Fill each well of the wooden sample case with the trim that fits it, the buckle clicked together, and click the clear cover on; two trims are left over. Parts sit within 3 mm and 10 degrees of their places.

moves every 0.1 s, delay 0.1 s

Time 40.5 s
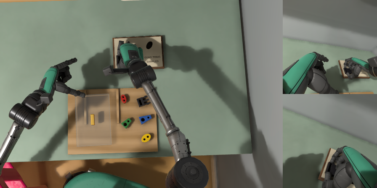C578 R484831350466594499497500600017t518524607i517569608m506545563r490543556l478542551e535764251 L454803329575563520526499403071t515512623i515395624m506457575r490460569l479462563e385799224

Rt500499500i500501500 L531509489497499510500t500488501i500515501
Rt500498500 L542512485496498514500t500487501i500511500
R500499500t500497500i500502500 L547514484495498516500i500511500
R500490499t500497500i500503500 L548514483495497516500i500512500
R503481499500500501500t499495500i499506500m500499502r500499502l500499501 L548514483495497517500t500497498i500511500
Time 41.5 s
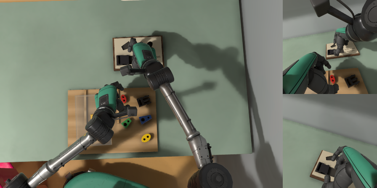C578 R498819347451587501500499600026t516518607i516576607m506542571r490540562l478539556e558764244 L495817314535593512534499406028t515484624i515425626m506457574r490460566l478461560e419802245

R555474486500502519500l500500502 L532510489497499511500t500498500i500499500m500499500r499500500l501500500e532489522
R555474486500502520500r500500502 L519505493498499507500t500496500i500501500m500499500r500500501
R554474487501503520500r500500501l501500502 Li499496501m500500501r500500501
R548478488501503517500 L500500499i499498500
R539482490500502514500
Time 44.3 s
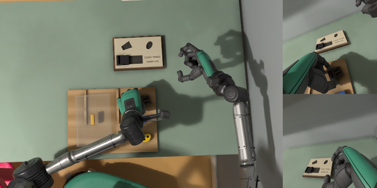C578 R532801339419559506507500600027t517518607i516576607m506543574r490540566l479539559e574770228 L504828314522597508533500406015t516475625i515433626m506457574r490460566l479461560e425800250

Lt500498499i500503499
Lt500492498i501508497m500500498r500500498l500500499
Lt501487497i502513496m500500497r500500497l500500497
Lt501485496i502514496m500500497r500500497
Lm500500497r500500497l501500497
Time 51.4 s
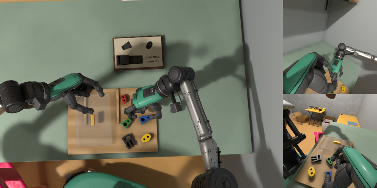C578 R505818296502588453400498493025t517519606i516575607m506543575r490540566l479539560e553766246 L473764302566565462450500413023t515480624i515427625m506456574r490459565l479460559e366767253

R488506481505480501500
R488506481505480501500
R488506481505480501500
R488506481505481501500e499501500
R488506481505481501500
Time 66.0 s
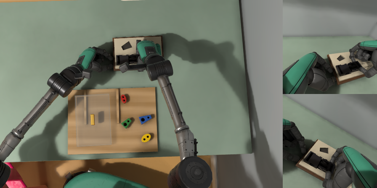C578 R501831351479598493491505599014t517527606i518566608m506545563r490543556l478542551e537762252 L477829349569572504506500400005t515468624i515439626m507456574r490460566l478461560e395793254

Rt500504499i501493497
Rt500501500i500498499
Rt500499500i500501500
Ri500501500
Rt500498500i500502500
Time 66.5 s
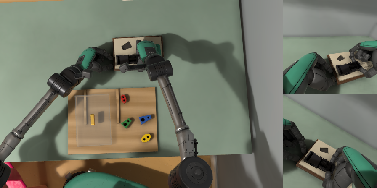C578 R501831351479598493491505599015t518526607i518567608m506545563r490543556l478542551e537762252 L477830349569572504506500400005t515468624i515439626m507456574r490460566l478461560e395793254

Rt500497500i500503500
Rt499495500i499506500m500499502r500499502l500499501
Ri499504500m500499506r501497503l501497503
Rt499498500m500498507r500499506l500499504
Rm500499507r500499504l501498504
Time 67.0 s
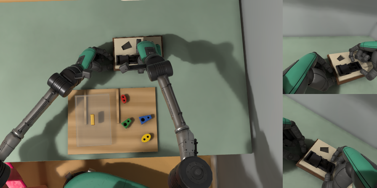C578 R501831351479597493491506599023t517520607i517573608m506544567r490540558l478540553e537762252 L477830349569572504506500400005t515468624i515439626m507456574r490460566l478461560e395793254

Rm500500505l501499505
Rm500501504r500500502
Rr500500502l500501503
Rr500500502l500500502
Rr500500502
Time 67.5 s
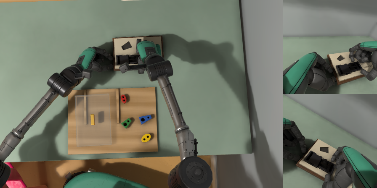C578 R501831351479597493491506599023t517520607i517573608m506544574r490540564l478539559e537762252 L477830349569572504506500400005t515468624i515439626m507456574r490460566l478461560e395793254

Rr500500502
Rr500500502
hold
R497498499
R492496498
R488496497
R488497496
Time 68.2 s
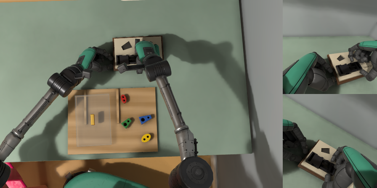C578 R499830351479597493491506599023t517520607i517573608m506544574r490540566l479539560e537762252 L477830349569572504506500400005t515468624i515439626m507456574r490460566l478461560e395793254

R492499495e505497500
R497499495e508498499
R500500496e508499499
R501500496e506501499
R500499499e502500500
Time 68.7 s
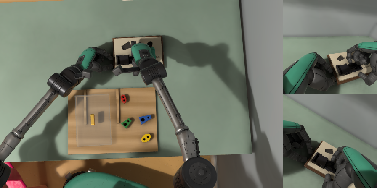C578 R497830349479598493491506599023t517520607i517574608m506544574r490540566l479539560e540762251 L477830349569572504506500400005t515468624i515439626m507456574r490460566l478461560e395793254

R500499501
R499499502
hold
hold
hold
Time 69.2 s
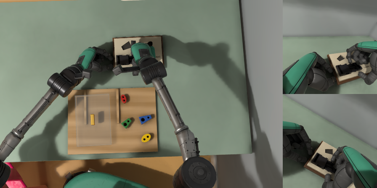C578 R497830349479597492491506599023t517520607i517573608m506544574r490540566l479539560e539761252 L477830349569572504506500400005t515468624i515439626m507456574r490460566l478461560e395793254

R500490500
R500479500
R500467500
R501464499
R500473500
R500489500
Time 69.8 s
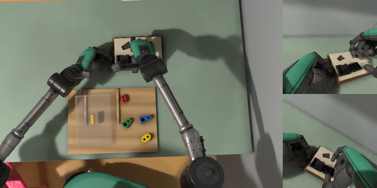C578 R497817349479598493491505599023t516520607i517573608m506544574r490540566l479539560e545756252 L477829349569572504506500400005t515468624i515439626m507456574r490460566l478461560e395793254

hold
hold
hold
Rt504502501i499503502m500500501
Rt525516503i499518507m499499515r500499505l500500501
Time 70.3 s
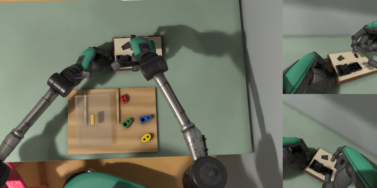C578 R497816349479598493491506599023t517521607i517574608m506544574r490540566l479539560e545756252 L477830349569572504506500400005t515468624i515439626m507456574r490460566l478461560e395793254

Rt544535496i501545504m497529546r498509535l500500514
Rt545552482i505555494m497581543r494551553l493523541
Rt523559470i508547482m499601512r492596529l483566536
Rt496551469i509525484m501573485r494587499l479579508
Ri506510491m501530483r499548482l488557484
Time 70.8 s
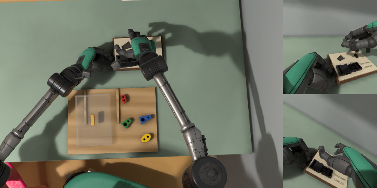C578 R497816349479597492491506599035t569590581i523640600m504641613r482626613l462598602e545756252 L477830349569572504506500400005t515468624i515439626m507456574r490460566l478461560e395793254

Rt490512493i502499501m500506495l497522485
Rt497495505i494477519m499480512r501494504l500504497
Rt494479513i491445530m500433515r502457516l502483512
Rt484465513i492420522m501405482r506414497l511440512
Rt472456502i497433507m502425456r507417460l517423482
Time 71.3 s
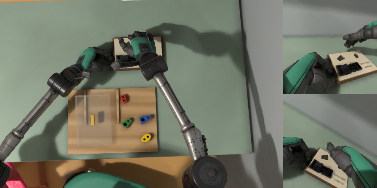C578 R497816349479598492491506599000t551583587i516589628m505577620r486588619l464594602e545756252 L477830349569572504506500400005t515468624i515439626m507456574r490460566l478461560e395793254

Rt473464494i501464498m501467458r504452451l514444461
Rt479476494i501489498l509481464
Rt491490498i500497499l503498486
Rt496497498i500498500m500500495r500500494l501500495
R502500500501502502500t498498498i500496499l500500497
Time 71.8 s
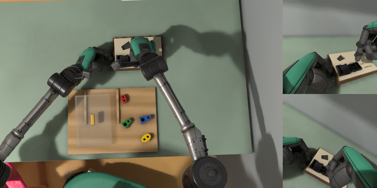C578 R497816349479598492491506599000t523546582i517552626m506544577r490540569l478538562e545756252 L477830349569572504506500400005t515468624i515439626m507456574r490460566l478461560e395793254

R506501500502507507500
R511503500503512511500
R512504499503514513500
R511504499503513513500i500499500
R510504500504513513500e517508489
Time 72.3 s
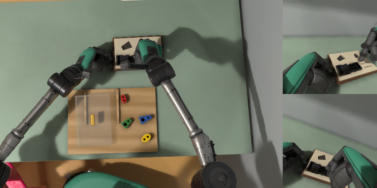C578 R501818349462593502508501600000t521545580i517548625m506544574r490540566l478539560e553761248 L477830349569572504506500400005t515468624i515439626m507456574r490460566l478461560e395793254

R510504500504513513500
R511504500503513512500
R511505499503513512500
R510504499503513513500
R508503499503511510500
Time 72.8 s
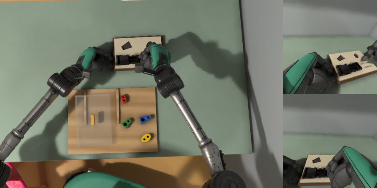C578 R505819350445582518531500595000t521545580i517548624m506544574r490540566l478539560e560766242 L477830349569572504506500400005t515468624i515439626m507456574r490460566l478461560e395792254

hold
R500500500
R499500500500500501500
hold
R500500500500500500500
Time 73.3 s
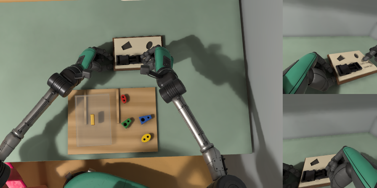C578 R506820350442579522536501593000t521545580i517548624m506544574r490540566l478539560e560768241 L477830349569572504506500400005t515468624i515439626m507456574r490460566l478461560e395792254

hold
hold
R497507499
R494514499 L500499500500501500500
R494518498
R496515499
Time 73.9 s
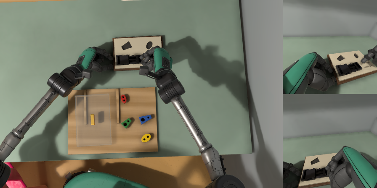C578 R504823350443579522536500593000t521545580i517548624m506544574r490540566l478539560e558770241 L477829349569572504506500400005t515468624i515439626m507456574r490460566l478461560e394792254

R494510499
R491504500 L500500500
R489501499
R488501499500501500500
R486502499 L501500500
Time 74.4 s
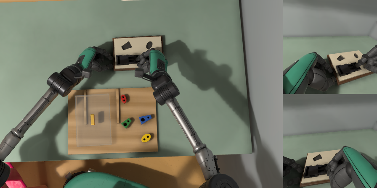C578 R501827350443579522536500593000t521545580i517547624m506544574r490540566l478539560e555772241 L477829350569572504505500400005t515468624i515439626m507456574r490460566l478461560e394792254

R484503499e493501504 L502500500
R486504499 L503500500
R487505499 L505500500
R484506498 L507501500
R482507499 L508501500
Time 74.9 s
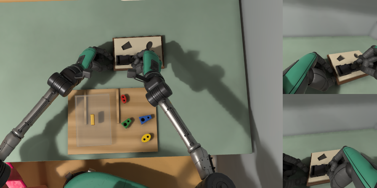C578 R497827350443579523537500593000t521545580i517547624m506544574r490540566l478539560e554772242 L477829350569572504506500400005t515468624i515439626m507456574r490460566l478461560e395792254

hold
R485508499
R491507499 L506500500
R498506499 L504500500
R503505500 L501500500
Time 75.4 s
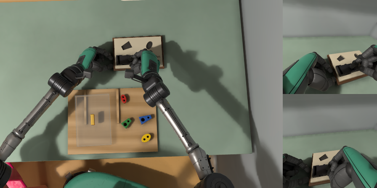C578 R495826349443579523537499593000t521545580i517549625m506544574r490540566l478539560e553772242 L477829350569573505506500400005t515468624i515439626m507456574r490460566l478461560e395793254

R507502500 L499500499i500499500
R508498499 L497500499
R506492500i500499500 L497499500
R504487500i500499500 L498499500
R503486500i500501500
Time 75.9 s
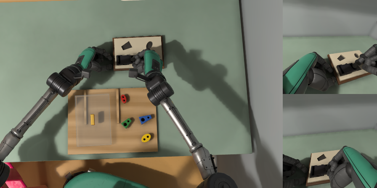C578 R498826350443579522536500593000t521545580i517548625m506544574r490540566l478539560e555772241 L477830349569572504505500400005t515468624i515438625m507456574r490460566l478461560e394792254

R502490500i500501500 L499500500
hold
hold
hold
R500490500 L500490500
R497481499 L497481500
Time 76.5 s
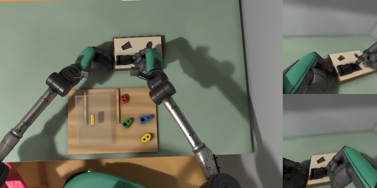C578 R499822350443579522536500593000t521544580i517548624m506544574r490540566l478539560e557770241 L476829349569572504505500400005t515468624i515438625m507456574r490460566l478461560e394792254

R486480491501500502500e506496498 L485476501500500499500
R471487481501500503500e504504495 L470480501500501498500
R460490474502500504500e500511493 L459480502500502496500
R456491472502501505500e496515493 L454479502500502496500
R455489472502501505500 L452477503500501496500
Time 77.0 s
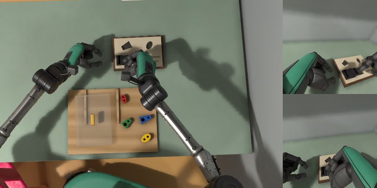C578 R487814342440576524537500593000t521544580i517548624m506544574r490540566l478539560e558772239 L464819350572570503504500400005t515468624i515438625m507456574r490460566l478461560e381785252

R455490471502501505500 L453477503500501496500
R455489471502501505500 L453477503500501496500
R455490471502501505500 L453478502500502496500
R455490472502500505500e483513498 L453478503500502496500
R455490471502500505500e482512498 L455479503499502496500
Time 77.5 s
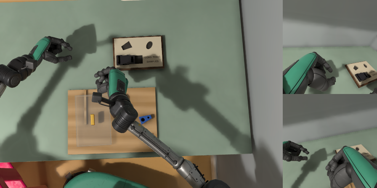C578 R464808327434570528539500592000t521544580i517548624m506544574r490540566l478539560e551781236 L440807351576565502502500400005t515468624i515438625m507456574r490460566l478461560e367774248

R455489471502500505500e479512498 L461480502499501496500
R455489471502501505500e476513497 L468484501500501497500
R456489472502501505500e474512497 L481491501
R457490473502501505500e473511497
R462492476502500505500e475510497
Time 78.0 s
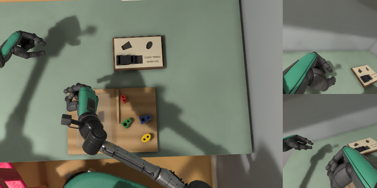C578 R442803313429563531540500592000t521544580i517548624m506544574r490540566l478539560e539787235 L425800352579561500500500400005t515468624i515438625m507456574r490460566l478461560e364771245

R469493480501500504500e479507497
R482496488
R493497495
hold
hold
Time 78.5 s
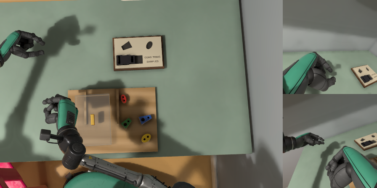C578 R431800306426559532540501592000t521544580i517548624m506544574r490540566l478539560e533788234 L425800352579561500500500400005t515468624i515438625m507456574r490460566l478461560e364771245

hold
R500500500
hold
B500497494
B500492483
B501486469
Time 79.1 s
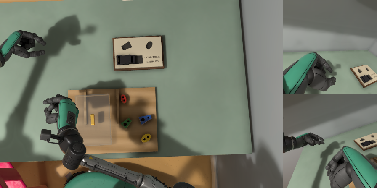C578 R434800307427560533542501591000t521544580i517548624m506544574r490540566l478539560e535788232 L428800352579561499498500400005t515468624i515438625m507456574r490460566l478461560e366771247

L503498499 B501481457
B501475446
B500471436
B500467428
B500465422
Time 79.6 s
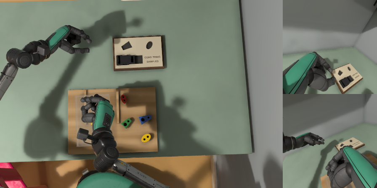C578 R469800308435559547559501581000t521544580i517548624m506544574r490540566l478539560e554788215 L473800354577561483479500402005t515468624i515438625m507456574r490460566l478461560e391771262

B500463419
B500462417
B500462418
B500464421
B500467426
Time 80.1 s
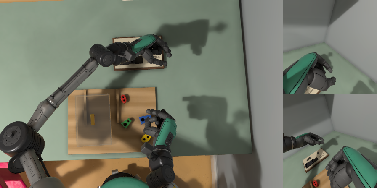C578 R520800297450559563579501561000t521544580i517548624m506544574r490540566l478539560e575788185 L536800340569561462452500412005t515468624i515438625m507456574r490460566l478461560e431771276

B501470433
B501474443
B501479454
B500485466
B500491479
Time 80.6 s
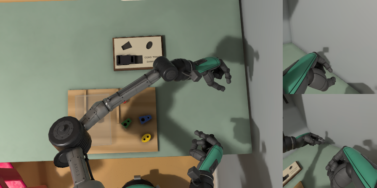C578 R550800282463559572589501546000t521544580i517548624m506544574r490540566l478539560e583788162 L574800321561562450437500423005t515468624i515438625m507456574r490460566l478461560e459771278

hold
hold
hold
hold
hold
